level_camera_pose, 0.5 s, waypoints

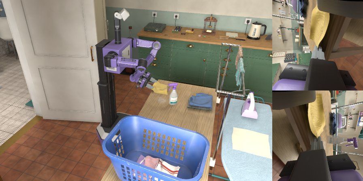R 155 1200 1978, 87 38 -31, 36 -93 -13, 2. L 202 1201 2108, 87 38 -31, -36 93 13, 2. Base. Camera 2032, 0 53 85, 100 1 0
R539800745587538469536407487002 L551800777587538469464593513002 B500500500

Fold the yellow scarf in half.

R548790741571565474561424478000 L559790773572565475439576522000
